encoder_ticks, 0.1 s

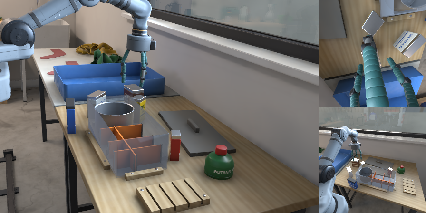R joints -32 24 53 60 -24 82 39, 655 138 148, -5 -2 -100, -82 -57 5, 93. Torso joints 782. Base. Camera 166 -1205 554, 39 86 -34, 92 -39 5
1689,2326,2654,2733,1773,2984,2494,93,782,0,0,2048

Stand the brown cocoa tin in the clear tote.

1672,2332,2654,2743,1795,2935,2486,93,782,0,0,2048
